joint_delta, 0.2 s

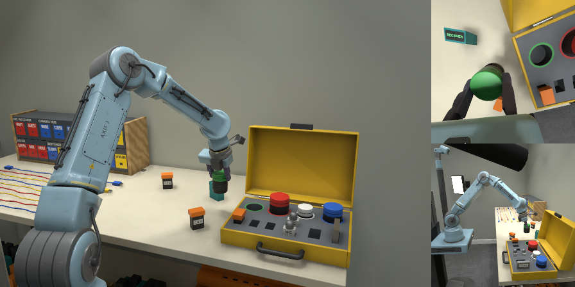R joints -14 37 -35 98 28 41 138, 642 -97 138, 34 -5 -94, -16 -99 0, 48. Torso joints 490. Base. Camera -336 -465 544, 89 37 -27, 38 -93 -2

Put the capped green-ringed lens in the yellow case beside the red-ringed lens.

R566509499475502525462490 B500500500
